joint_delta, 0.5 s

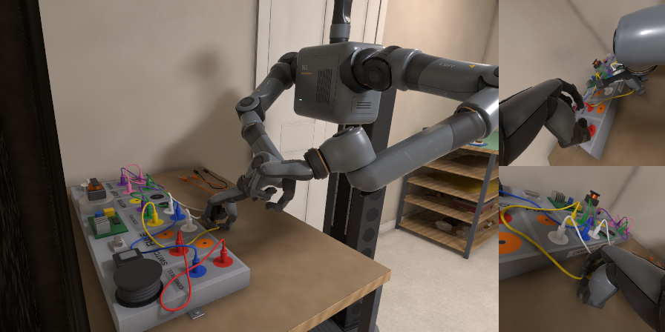R joints 61 -6 -93 62 29 -91 142, 519 151 2, 16 8 -98, 70 -72 5, 0, tips 17 43 106, 25 54 108, 6 45 63, -14 42 56. L joints -27 82 -8 112 -32 9 92, 488 333 147, 38 -13 -92, -77 50 -39, 9, tips 17 -29 108, 26 -64 109, 6 -44 75, -13 -40 67. Torso joints 752. Base. Camera 762 864 408, -40 -87 -28, -91 41 4

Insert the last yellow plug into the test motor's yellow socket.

R512499473551527468546500t501506497i500494497m500500500r500500500 L444469562495456536518500t500500500i500500500m500500501r500500500 B500500500
